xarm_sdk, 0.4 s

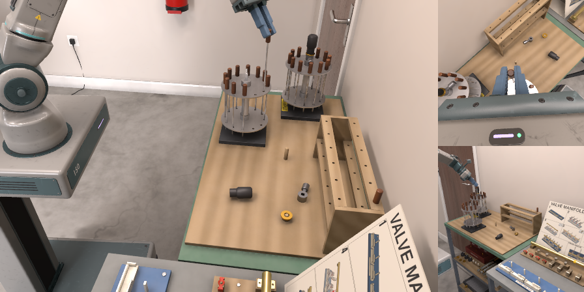R 635 182 347, 45 -45 -77, -71 -71 0, 11. Camera 554 -733 691, -4 79 -61, 100 5 0
arm.set_servo_cartesian([635.3, 181.7, 347.4, 179.9, -39.9, -44.8])
arm.set_gripper_position(83)

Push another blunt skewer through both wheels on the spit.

arm.set_servo_cartesian([635.3, 182.0, 297.3, 179.9, -39.9, -44.7])
arm.set_gripper_position(0)
